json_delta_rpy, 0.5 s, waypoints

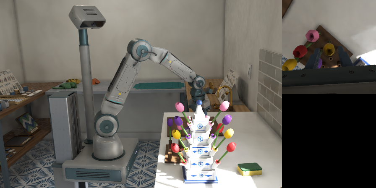R 512 239 1096, 11 13 -98, 76 -65 0, 44. Base. Camera 477 -1297 1608, -18 96 -23, 98 17 -4

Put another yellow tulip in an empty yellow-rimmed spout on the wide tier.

{"arm": {"position": {"x": 0.9, "y": 0.6, "z": -31.4}, "rotation": {"roll": 0.0, "pitch": -0.1, "yaw": 0.0}, "grip": 0.32}}
